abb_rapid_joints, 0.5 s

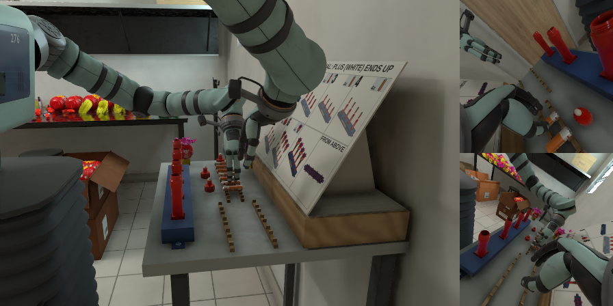R joints 111 43 -121 76 -25 59 92, 519 -70 932, -24 1 -97, 4 100 0, 30, tips 13 18 105, 18 60 105, 4 61 105. L joints 52 38 -37 81 111 -89 -29, 521 122 831, -1 -1 -100, -1 100 -1, 22, tips 13 -22 104, 18 -57 106, 3 -57 106. Torso joints 229. Base. Camera 405 -629 1107, 14 95 -28, 99 -15 0
T_ROB_R: MoveAbsJ [111.1,42.9,-121.0,75.9,-25.0,58.8,91.6], vmax, fine, tool0;
T_ROB_R: g_MoveTo 30.5;
T_ROB_R: Set_thumb [13.0,17.6,104.5];
T_ROB_R: Set_index [18.1,60.5,105.3];
T_ROB_R: Set_middle [3.9,60.8,105.4];
T_ROB_L: MoveAbsJ [51.9,38.2,-37.2,81.3,111.2,-88.8,-28.7], vmax, fine, tool0;
T_ROB_L: g_MoveTo 22.0;
T_ROB_L: Set_thumb [12.7,-22.3,104.2];
T_ROB_L: Set_index [18.2,-56.7,105.9];
T_ROB_L: Set_middle [3.3,-57.0,105.5];
Set_torso [229.4];
Set_base [0.0,0.0,0.0];

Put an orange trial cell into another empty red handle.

T_ROB_R: g_MoveTo 30.3;
T_ROB_R: Set_thumb [13.1,17.0,104.6];
T_ROB_R: Set_index [18.1,60.0,105.4];
T_ROB_R: Set_middle [3.9,60.4,105.4];
T_ROB_L: MoveAbsJ [50.4,36.1,-37.5,78.3,108.5,-87.0,-32.8], vmax, fine, tool0;
T_ROB_L: g_MoveTo 17.7;
T_ROB_L: Set_thumb [12.7,-25.3,104.2];
T_ROB_L: Set_index [18.2,-51.7,104.9];
T_ROB_L: Set_middle [3.3,-54.0,104.5];
Set_base [0.0,-0.1,0.0];
